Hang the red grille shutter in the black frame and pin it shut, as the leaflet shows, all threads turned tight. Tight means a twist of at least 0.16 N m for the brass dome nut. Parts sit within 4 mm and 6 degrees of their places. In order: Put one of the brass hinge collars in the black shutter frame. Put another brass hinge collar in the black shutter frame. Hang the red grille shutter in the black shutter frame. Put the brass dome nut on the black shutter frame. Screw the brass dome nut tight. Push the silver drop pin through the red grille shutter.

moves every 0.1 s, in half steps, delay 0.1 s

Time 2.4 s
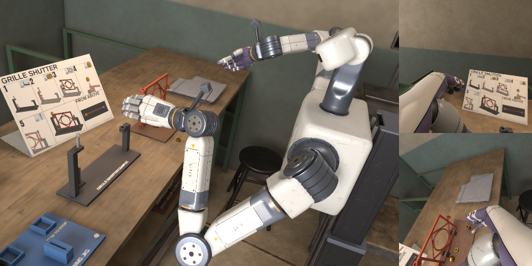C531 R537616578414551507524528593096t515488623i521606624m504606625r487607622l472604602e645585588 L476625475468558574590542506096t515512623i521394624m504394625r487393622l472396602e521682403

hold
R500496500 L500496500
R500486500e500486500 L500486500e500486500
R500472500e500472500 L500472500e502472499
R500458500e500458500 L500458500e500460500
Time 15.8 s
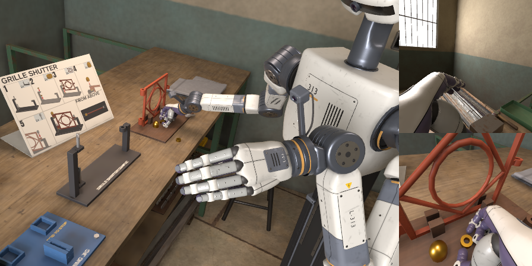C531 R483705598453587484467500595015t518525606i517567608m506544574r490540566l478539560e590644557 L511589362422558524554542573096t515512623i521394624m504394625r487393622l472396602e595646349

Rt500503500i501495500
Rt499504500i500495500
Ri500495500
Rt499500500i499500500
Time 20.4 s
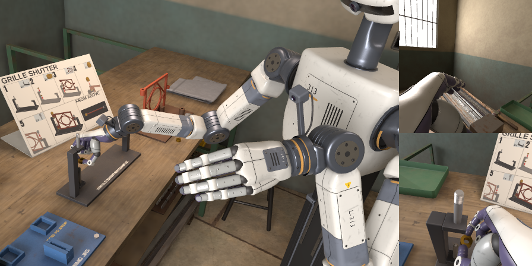C531 R427678473474587458415500553009t518530607i518562608m506545563r490543556l478542551e533657518 L511589362422558524554542573096t515512623i521394624m504394625r487393622l472396602e595646349

Rm500499503r500499502
Rl501499502
R497502488m500500502
R497504475
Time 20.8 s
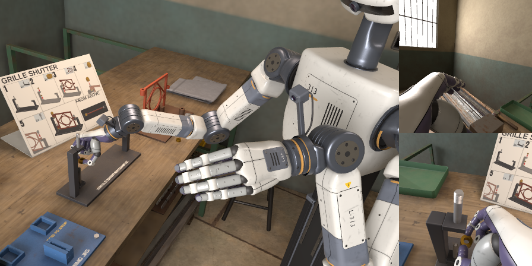C531 R427678473473587458415500553008t518530607i518562608m506544566r490542558l479541553e533657518 L511589362422558524554542573096t515512623i521394624m504394625r487393622l472396602e595646349

R496508474
R497512482
R497514493
R499518498
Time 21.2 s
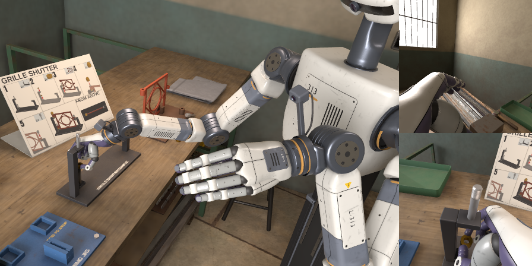C531 R426681469474587458415500553008t518530607i518562608m506544566r490542558l479541553e533657514 L511589362422558524554542573096t515512623i521394624m504394625r487393622l472396602e595646349

R501524502
R501534502
R500544500
R500550500
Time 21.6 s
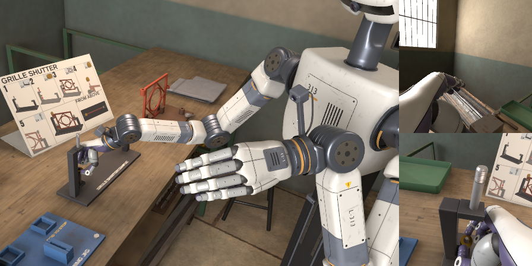C531 R426687469473587458415500553008t518530607i518562608m506544566r490542558l479541553e534658514 L511589362422558524554542573096t515512623i521394624m504394625r487393622l472396602e595646349

R502548499e506504498
R500540500t500501499r500500501e504502499
R501526502i500499499e502502499
Rt500499500i500501500r500500499
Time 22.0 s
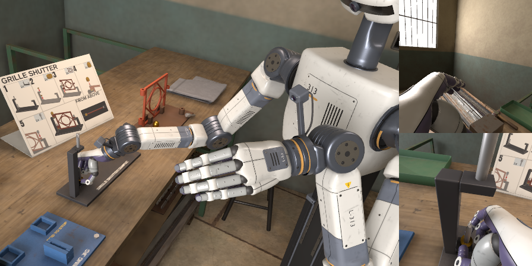C531 R426695469473587458415500553008t518530607i518562608m506544566r490542559l479541553e535659513 L511589362422558524554542573096t515512623i521394624m504394625r487393622l472396602e595646349

Rt500497500i500503500r500500499
Rt500494502i500504500
Rt499493501i499507500m500499503r500500502l500500502
Rt499497500i499505500m500499505
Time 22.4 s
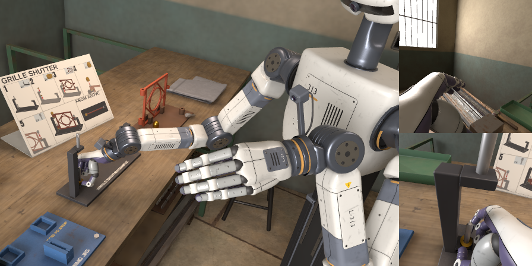C531 R427696469473587458415500553017t518524608i518567608m506544567r490542559l479540554e535659513 L511589362422558524554542573096t515512623i521394624m504394625r487393622l472396602e595646349

Rt499500499m500500506
Ri500500499m500500504r499500502l500500502
Rt500501499m500500503
Rr500500502
Rr500500502l500500502
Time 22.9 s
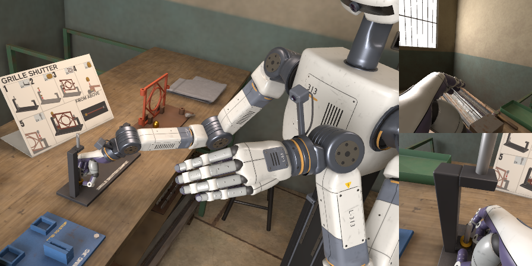C531 R427696469473587458415500553017t517524606i517569607m506543574r490542563l478540558e535659513 L511589362422558524554542573096t515512623i521394624m504394625r487393622l472396602e595646349

Rr500500502
hold
R504498505t500497500i500503500r500499501l500499501
R515490522r500499501
R528484538500502500500
R541482549500504500500r500499501l501500501
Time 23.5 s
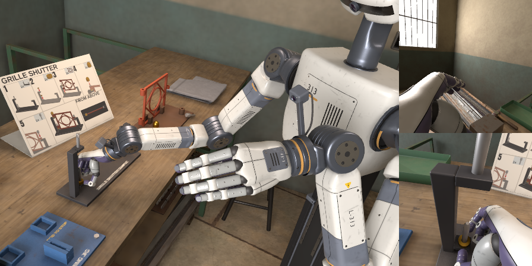C531 R428694472473587458415500553021t517522606i517572607m506543574r490541565l478539559e538660517 L511589362422558524554542573096t515512623i521394624m504394625r487393622l472396602e595646349

R556486555500508500500
R573492560500512500500
R586498561500514500500r500500501e582510550
R591500561500516500500e587506547
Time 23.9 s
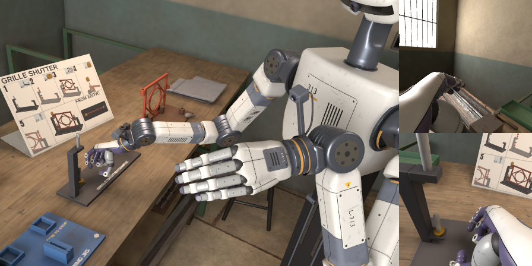C531 R441692483470587460419500559021t517521606i517572607m506543574r490540566l479539560e552662527 L511589362422558524554542573096t515512623i521394624m504394625r487393622l472396602e595646349

R591500563500516500500e591502542
R590500566500518500500e594498536
R586500567500518500500
R583500570500518500500
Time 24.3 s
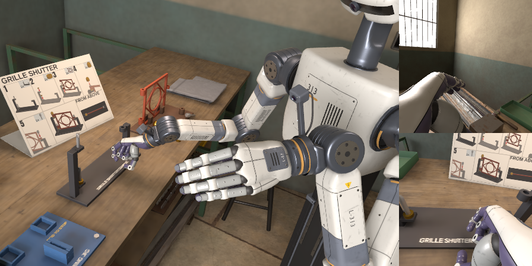C531 R459691496465587464427499568021t517521606i517572607m506543574r490540566l479539560e571662535 L511589362422558524554542573096t515512623i521394624m504394625r487393622l472396602e595646349

R584502572499518498500
R579500576500518500500e591478524
R578500579500518500500e589472525
R574500580500518500500e588466521
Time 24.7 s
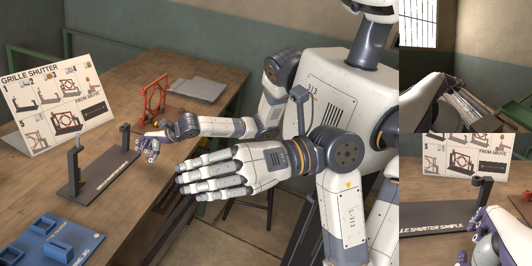C531 R476691512461586468436500577021t517521606i517572607m506543574r490540566l479539560e591658539 L511589362422558524554542573096t515512623i521394624m504394625r487393622l472396602e595646349

R571500584500518500500
R568500587500518500500
R565500588500518500500
R560500593502518499500e565458513
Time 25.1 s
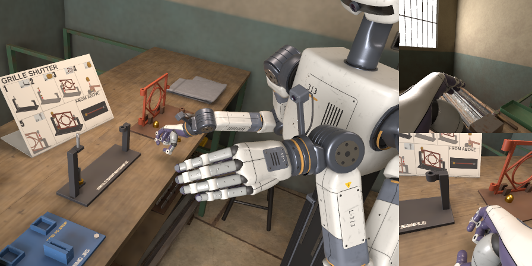C531 R491691529457586473446500584021t517521606i517572607m506543574r490540566l479539560e608650542 L511589362422558524554542573096t515512623i521394624m504394625r487393622l472396602e595646349

R554500593502516499500e556456517
R551500596500516500500e549456515
R548500600500518500500e542458514
R544500601500518500500e536460514
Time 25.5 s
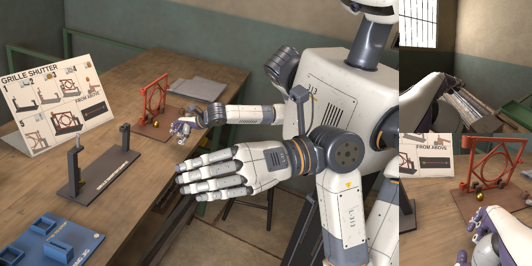C531 R502691549455587478457500590021t517521606i517572607m506543574r490540566l479539560e618641545 L511589362422558524554542573096t515512623i521394624m504394625r487393622l472396602e595646349

R539504594500514500500
R528516583500512500500
R515524561500510500500
R498530529
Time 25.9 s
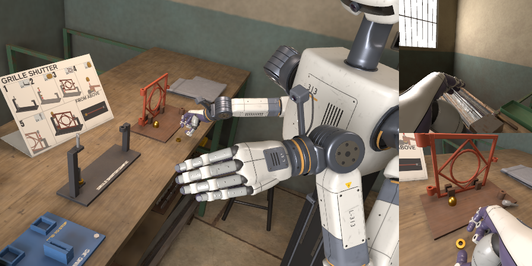C531 R509693568453586483466500594021t517521606i517572607m506543574r490540566l479539560e622636547 L511589362422558524554542573096t515512623i521394624m504394625r487393622l472396602e595646349

R491526504
R492516497
hold
hold
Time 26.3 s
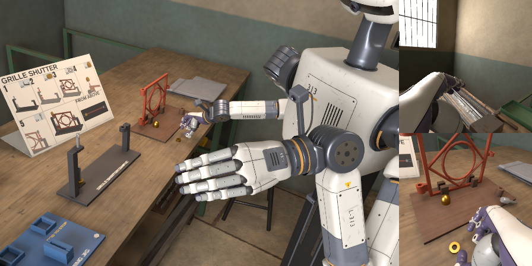C531 R508697569453586483467500594021t517521606i517572607m506543574r490540566l479539560e620638546 L511589362422558524554542573096t515512623i521394624m504394625r487393622l472396602e595646349

R491516495
R484532493
R482540492
R484534493e481520490
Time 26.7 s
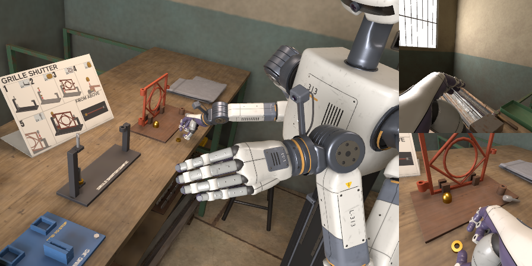C531 R506701569452586483467500594021t517521606i517572607m506543574r490540566l479539560e617642544 L511589362422558524554542573096t515512623i521394624m504394625r487393622l472396602e595646349

R487530494e483518494
R491524495e487514494
R494514496
hold
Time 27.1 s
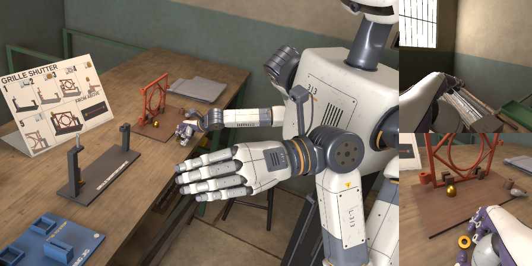C531 R503707567452586483467500594021t517522606i517572607m506543574r490540566l479539560e615645543 L511589362422558524554542573096t515512623i521394624m504394625r487393622l472396602e595646349

Ri499500500
Rt500505500i500495500
hold
hold
Ri501495500
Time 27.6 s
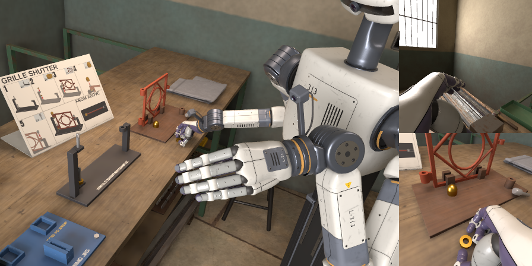C531 R503707567453586483467500594015t517525606i517568607m506543574r490540566l479539560e615645543 L511589362422558524554542573096t515512623i521394624m504394625r487393622l472396602e595646349

hold
Rt500502500i500495500
Rt500503500i500495500
Rt500503500
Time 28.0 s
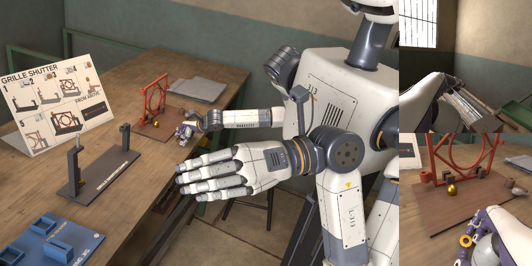C531 R503707567453586484467500594010t517528606i518562608m506543574r490540566l479539560e615645543 L511589362422558524554542573096t515512623i521394624m504394625r487393622l472396602e595646349

Rt500500501i500500501
Rt500501499i500498499r500500499l500500499
Rt500504499i501496498m500500497r500500497l500500497
Rt500506498i501494497
Rt500503499i501497498m500500497r500500497l501500497
Ri501496498m500500497r500500497l501501498
Rt499500499i500497499m500500497l501501498
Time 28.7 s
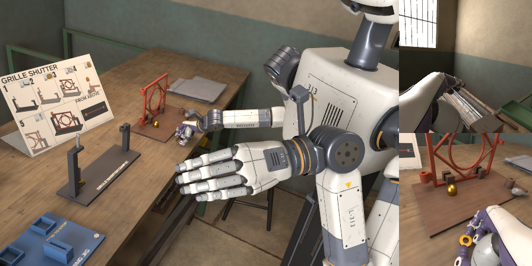C531 R503707567453586484467500594008t518530606i518562608m506543570r490540562l479540556e615645543 L511589362422558524554542573096t515512623i521394624m504394625r487393622l472396602e595646349

Ri500497499m500500497r500500497l500500498
Rm500500497r500501498l500500498
R501498502m500501498
R503482501
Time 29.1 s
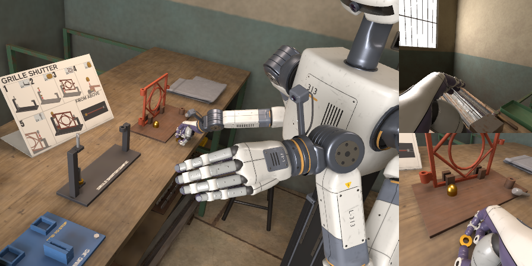C531 R503707567453586484467500594009t517529606i518562608m506544566r490541559l479540554e615645543 L511589362422558524554542573096t515512623i521394624m504394625r487393622l472396602e595646349

R502462499
R493450488502496499500
R480450471500492500500
R461452449500488500500e477494524
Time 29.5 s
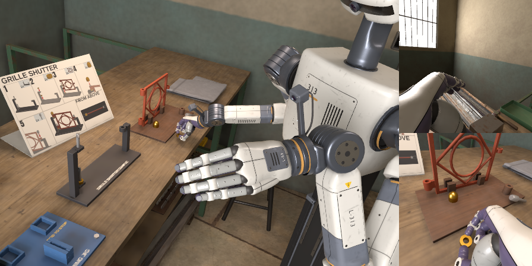C531 R502698565453587483465500594009t517529606i518562608m506544566r490541559l479540554e615642545 L511589362422558524554542573096t515512623i521394624m504394625r487393622l472396602e595646349

R443452432500484500500
R433452421500482500500
R432452419500480500500e437514525
R434452419500480500500e431512527
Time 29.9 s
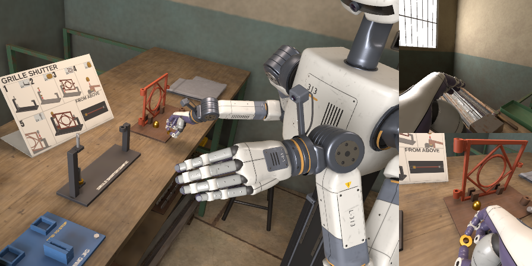C531 R490689550455587477454500589009t517529606i518562608m506544566r490541559l479540554e606644550 L511589362422558524554542573096t515512623i521394624m504394625r487393622l472396602e595646349

R434452420500480500500e424510525
R435452422498482501500e419512519
R435452422497482499500t501501500
R435452422499482498500
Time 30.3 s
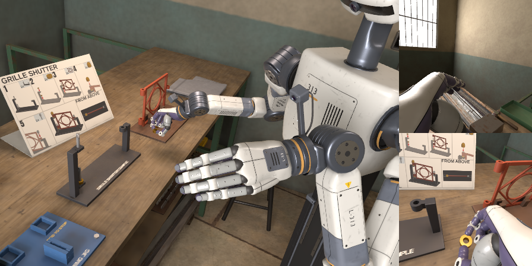C531 R476679533459586471443500582009t517529606i518562608m506544566r490541559l479540554e589647554 L511589362422558524554542573096t515512623i521394624m504394625r487393622l472396602e595646349

R433450421500480500500
R433450421500480500500e399500505
R435452422500482500500e397496501
R434452420500482500500e395494494
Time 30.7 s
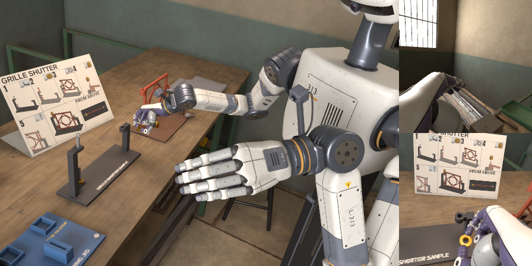C531 R463669517463587466432500574009t518529606i518562608m506544566r490541559l479540554e569648555 L511589362422558524554542573096t515512623i521394624m504394625r487393622l472396602e595646349

R434452420500482500500e395494483
R434452420500484500500e396490476
R434452420498484501500e400488468
R434452420498484501500e403486461
